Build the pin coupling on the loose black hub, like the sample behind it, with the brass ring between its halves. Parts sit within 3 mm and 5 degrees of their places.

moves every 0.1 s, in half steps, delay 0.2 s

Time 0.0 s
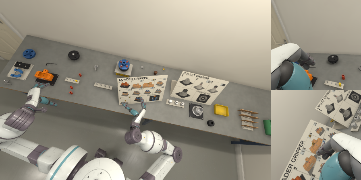C568 R520731314455530584589523540119t521487652i530630654m506630655e605776224 L384712317519592534547521414119t521513652i530370654m506370654e306747249

hold
R500496500e489512504 L500496500
R500486500e465536511 L500488500e505498512
R498474499e445546515 L498476499e508490520
R498464499e437538513 L498464499e508480520
R500454500e436524512 L499454497500500500500e507466517
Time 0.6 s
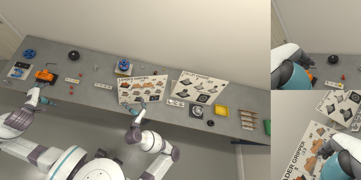C568 R520729314455530584589523540119t521487652i530630654m506630655e602779225 L384710317520592534547522414119t521513652i530370654m506370654e307746250

R500446500e434514516 L501444498e505454516
R500440500503502499500e436502519 L501440498e503446513
R500446500e446494513 L500446500e499448506
R500454500e456488507 L500454500e498454499
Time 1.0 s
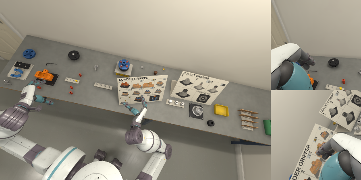C568 R519720314454530584589523540119t521487652i530630654m506630655e589784228 L383702316520592534547522414119t521513652i530370654m506370654e308740254

R500456500e460484504 L500456500e498458499
R498452499e460480504 L500454500503500499500e500458500
R498452499e462478501 L498452499e498456499
R498454499e461478498 L498454499e498454499
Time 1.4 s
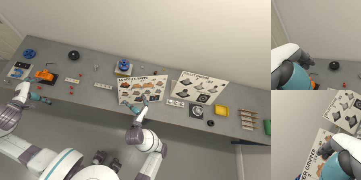C568 R520708314455529584589522540119t521487652i530630654m506630655e579781230 L383690316520592534547522414119t521513652i530370654m506370654e308729255

R500454500e462476496 L499454497e498452499
R500454500e462476494 L501456498e498454499
R500454500e459474493 L500454500e498452499
R500454500e455474491 L500454500e498452499
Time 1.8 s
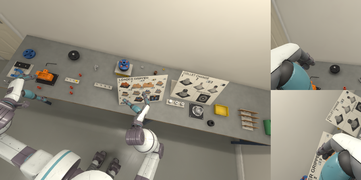C568 R519698313455529584589522540119t521487652i530630654m506630655e570776230 L383680316520591535547522415119t521513652i530370654m506370654e308720255

R500454500e452474489 L500452500e498452499
R500456500e446476486 L500454500e498452499
R500460500e442480482 L500458500e497454496
R499470502e438484473 L500468500e497460492
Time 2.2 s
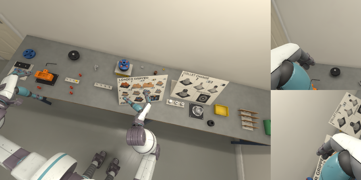C568 R519688313455529584589522540119t521487652i530630654m506630655e561771229 L383670316520592535547522415119t521513652i530370654m506370654e307710255

R501484503e436496472 L501480503499500502500e496470491
R501500503497500501500e435510483 L503494504
R501508503e453516496 L503504504
R501504503e479508505 L501502503500500500500
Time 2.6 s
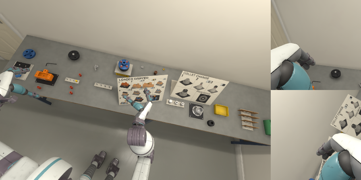C568 R519683314455529584589522540119t521487652i530630654m506630655e549767224 L383664316520592534547522414119t521514652i530370654m506370654e307701253

hold
hold
hold
E492503
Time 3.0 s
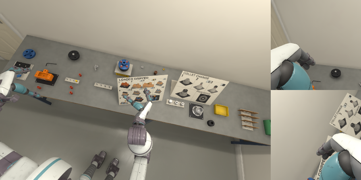C568 R520684314455530584589523540119t521487652i530630654m506630655e543769223 L384665317519592534547522414119t521514652i530370654m506370654e307701253

E470512
E438524
E404538
E376549
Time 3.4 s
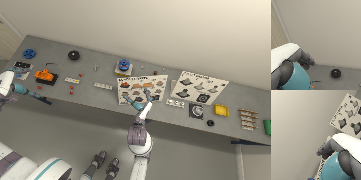C568 R520684314455530584589523540119t521487652i530630654m506630655e543769223 L384665317519592534547522414119t521514652i530370654m506370654e307701253

E357556
E349559
E353557
E370551
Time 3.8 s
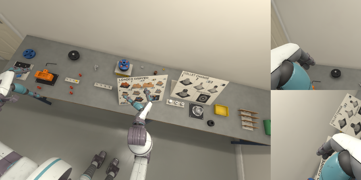C568 R520684314455530584589523540119t521487652i530630654m506630655e543769223 L384665317519592534547522414119t521514652i530370654m506370654e307701253

E398540
E434526
hold
hold
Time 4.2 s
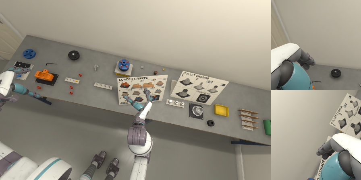C568 R520684314455530584589523540119t521487652i530630654m506630655e543769223 L384665317519592534547522414119t521514652i530370654m506370654e307701253

hold
hold
hold
hold
R509506498499500498500e533494490
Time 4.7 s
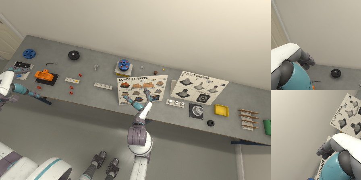C568 R520684314455530584589523540119t521487652i530630654m506630655e543769223 L384665317519592534547522414119t521514652i530370654m506370654e307701253

R520514496496500495500e570486477
R538524492491500492500e602476462
R551530488488498489500e623464450
R566538485485498489500e623464437
R577544482483498486500e597476435
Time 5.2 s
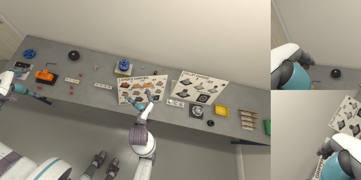C568 R522686313456532584589522539119t521486652i530630654m506630655e555767219 L383665317520592534547522414119t521514652i530370654m506370654e307701253

R582544479481496484500e574486436
R585544477480496483500e563488435
R590542476480498483500e560484435
R593538473480500483500e559480434
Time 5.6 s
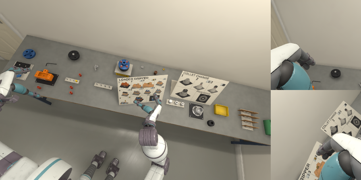C568 R539696310459547578591517538119t521486652i530630654m506630655e576762206 L384665317519592534547522414119t521514652i530370654m506370654e307701253

R594540472480498480500e558478432
R594536472480498480500e555476432
R592538472480498480500e550476433
R592534469482500482500e549472431
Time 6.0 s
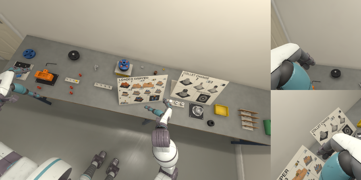C568 R555704305464560571592511537119t521486652i530630654m506630655e588758192 L384665317520592534547522414119t521514652i530370654m506370654e307701253

R588534461482500482500
R587530454483500480500
R583530447482498479500
R580530442482498479500
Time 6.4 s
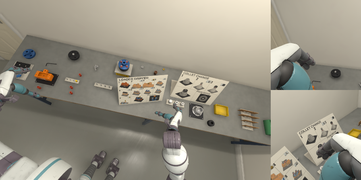C568 R577713297473576560593503538119t521486652i530630654m506630655e598753177 L384665317520592534547522414119t521514652i530370654m506370654e307701253

R577528439483498480500e534464410
R573528435483500480500e531462405
R570526432485500479500
R568526429485498479500
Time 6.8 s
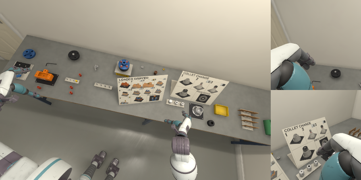C568 R595720285485586549592494539119t521486652i530630654m506630655e606747160 L384665317520592534547522414119t521514652i530370654m506370654e307701253

R565524426483498477500
R563524423483500477500
R561524421485500479500e505456401
R560524419485500479500e499456401
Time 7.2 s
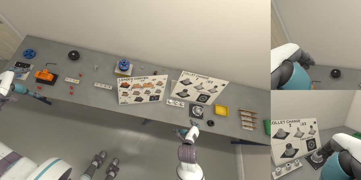C568 R610726269498592539590484542119t521486652i530630654m506630655e610738139 L384665317520592534547522414119t521514652i530370654m506370654e307701253

R557522419485498479500e493454400
R554520422485498479500e480482415
R548520424486500480500e472498427
R544520431487500482500e471500433
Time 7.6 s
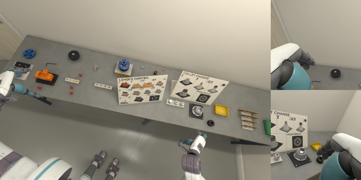C568 R623731252512595529586475544119t521486652i530630654m506630655e610729118 L384665317520592534547522414119t521514652i530370654m506370654e307701253

R539514441488500484500e475494440
R529512451491500487500e477498451 L500500500
R520510465495500491500e481502466
R515508477496500493500
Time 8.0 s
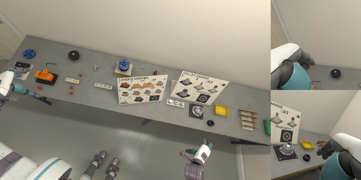C568 R633735237524595521582468548119t521486652i530630654m506630655e604728103 L384665317520592534547522414119t521514652i530370654m506370654e307701253

R508504488
R502500496499502498500
R500502500
hold
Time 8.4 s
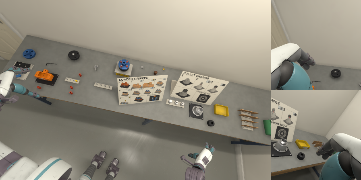C568 R636736232529594519580465549119t521486652i530630654m506630655e601729098 L384665317520592534547522414119t521514652i530370654m506370654e307701253

hold
hold
L504502502499500498500
L510504502497502497500
L514504504497504497500
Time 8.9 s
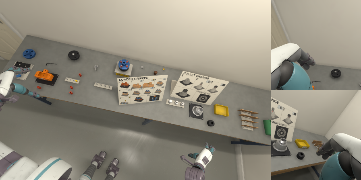C568 R636736232529594518580466548119t521486652i530630654m506630655e601729098 L384665317519592534547522414119t521514652i530370654m506370654e307701253

L518506506496506495500
L524508506495508494500e505502509
L528510505495510491500e509504511
L532510507494510490500e505504509
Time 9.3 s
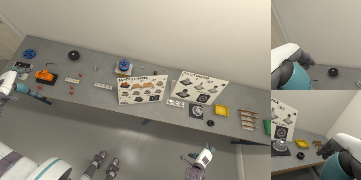C568 R636736232529594518580466548119t521486652i530630654m506630655e601729098 L386666317522592532545519413119t521514652i530370654m506370654e307700254

L538514507492512488500e504502507
L544512505491512487500e502500509
L548516504488514486500e505500512
L551512501488514484500e508496512
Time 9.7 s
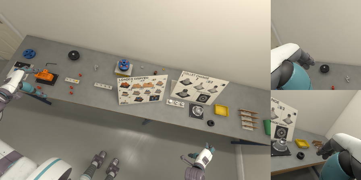C568 R637736232529594518580466548119t521486652i530630654m506630655e601729098 L394668318531592525539512409119t521514652i530370654m506370654e308700256

R500500500 L555514500486514480500e509498513
L558514497485516479500e509500513
L561514498482516479500e507500515
L564514495480516477500e507498515
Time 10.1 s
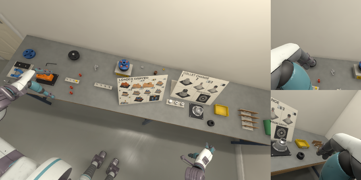C568 R636736232529594518580466548119t521486652i530630654m506630655e601729098 L405671318542589514531500405119t521514652i530370654m506370654e309699259

L566510491478516474500e506500513
L568510487477514473500e509498513
L569504485474514472500e509498516
L569504483470512471500e509498516
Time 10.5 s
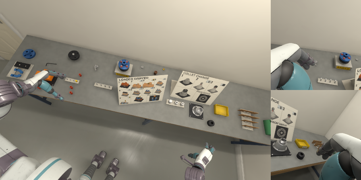C568 R636736232529594518581466548119t521486652i530630654m506630655e601729098 L419673316556582496518482403119t521514652i530370654m506370654e311698262

L568502481467512468500e510502515
L567496482465510469500e507498515
L565488484463508469500e510494518
L562484483459504467500e512496516
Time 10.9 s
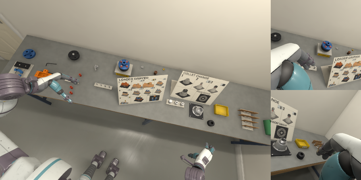C568 R636736232529594518581466548119t521486652i530630654m506630655e601729098 L434674312570566474504460408119t521514652i530370654m506370654e312697265

L559480486456502467500e510496515
L555478490453500467500e508496512
L553474497450498466500e508496512
L549470505449496468500e510494515
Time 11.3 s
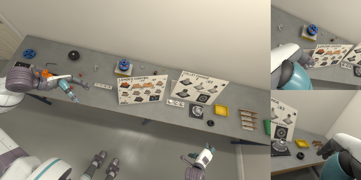C568 R637736232529594518580466548119t521486652i530630654m506630655e601728098 L446670308579543457491439421119t521514652i530370654m506370654e314694268

L544464515446494467500e509494513
L539466524441490469500e508496512
L533464535440486470500
L529468546437484472500e505494509
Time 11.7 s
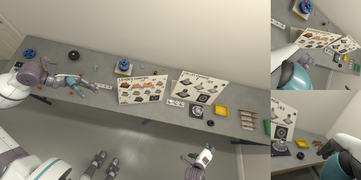C568 R636736232529594518580466548119t521486652i530630654m506630655e601729098 L457663307586508449475419446119t521514652i530370654m506370654e315691271

L523468557437482472500e502492506
L516472568435480474500e501488504
L513476576433480474500e502490506
L510474576433480474500e502492506
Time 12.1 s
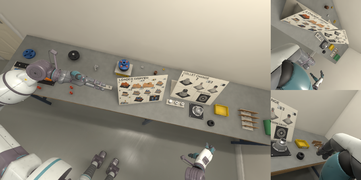C568 R636736232529594518580465548119t521486652i530630654m506630655e601728098 L465652317587466465459410486119t521514652i530370654m506370654e316689273

L509478574435480474500e508496509
L506482571437482475500e509502511
L508480567437486475500e508502512
L509488563438488477500e516504518
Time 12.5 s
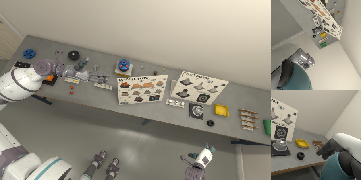C568 R636736232529594518581466548119t521486652i530630654m506630655e601729098 L467647334581441500443421521119t521514652i530370654m506370654e318689275

L512488561438490477500e517506520
L514492559436492478500e517504520
L515502558438492480500e518504521
L517506554439494481500e520502523
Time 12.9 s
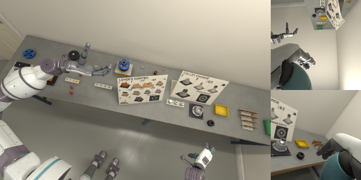C568 R636736232529594518580465548119t521486652i530630654m506630655e601728098 L468642349569436534428447546119t521514652i530370654m506370654e321690278

L520512551439494481500e520500523
L523518549439496484500e520498523
L523522546439496487500e522496523
L525528544439496487500e522494523
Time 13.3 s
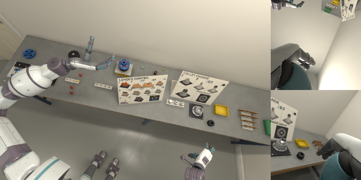C568 R636736232529594518581466548119t521486652i530630654m506630655e601729098 L472644362559450563421482559119t521514652i530370654m506370654e325690283

L527532538440496488500e522490523
L529538533441496490500e518488521
L528538529443496491500
L528542523444496493500
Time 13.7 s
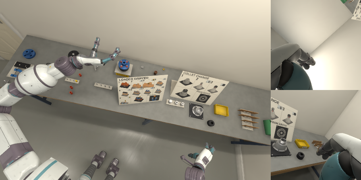C568 R636736232529594518581466548119t521486652i530630654m506630655e601728098 L477651372553477581420516557119t521514652i530370654m506370654e330689288

L527540519447496493500
L527544516446496496500
L526546512448496497500
L524544506451494498500
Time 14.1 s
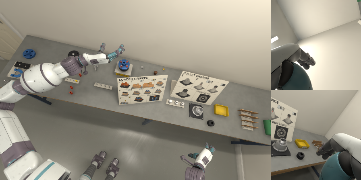C568 R636736232529594518581466548119t521486652i530630654m506630655e601728098 L483661378550508586420541543119t521514652i530370654m506370654e334687293

L523546502451494498500e519482516
L520544499452494499500e517474514
L517540496455492499500e516470513
L516542494456492501500e516474513
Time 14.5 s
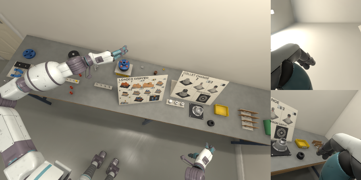C568 R636736232529594518581466548119t521486652i530630654m506630655e601729098 L488672379548538579420555522119t521514652i530370654m506370654e338683296

L512538492457492502500e515472511
L511536491461492504500e515474511
L508534488463492503500e513476510
L507534486464492504500e512476508
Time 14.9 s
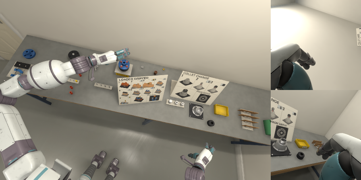C568 R636736232529594518581466548119t521486652i530630654m506630655e601728098 L491681378544562565419558499119t521514652i530370654m506370654e341677299

L504526486467492505500e510472505
L502526487469492503500e510478505
L501526486470490505500e510478505
L500524487473490505500e510478505
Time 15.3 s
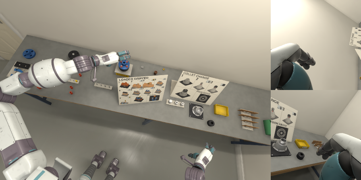C568 R636736232529594518580466548119t521486652i530630654m506630655e601728098 L492689374538578550418553480119t521514652i530370654m506370654e344672301

L500518487475492505500e508478503
L497520487477492504500e508484503
L495514488480492504500e507482502
L495514488481494506500e508486503
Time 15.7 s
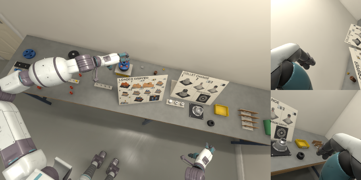C568 R636736232529594518581466548119t521486652i530630654m506630655e601729098 L492695371533587536418545464119t521514652i530370654m506370654e346668302

L497510490484494503500e507484502
L498512491486494502500e507486502
L496508493487494503500e503486500
L496506493490496503500e503488500
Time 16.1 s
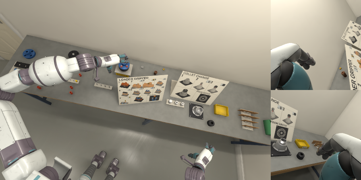C568 R636736232529594518580466548119t521486652i530630654m506630655e601729098 L491697368529592526419538456119t521514652i530370654m506370654e347664302

L498506494491498502500
L497504497494498502500
L497504497496498501500
L499502498
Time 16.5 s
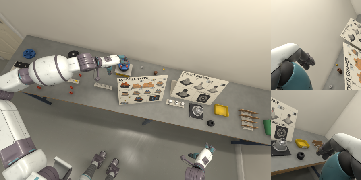C568 R636736232529594518580466548119t521486652i530630654m506630655e601729098 L490699366527595519420533449119t521514652i530370654m506370654e347662302

hold
hold
hold
B503499498
B511497494
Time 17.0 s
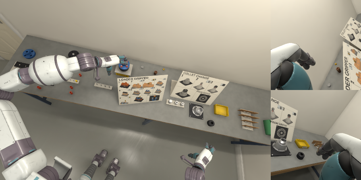C568 R636736232529594518580466548119t521486652i530630654m506630655e601729098 L490700366526595517420531448119t521514652i530370654m506370654e347662302

B521495487
B531492481
B541489475
B549487471
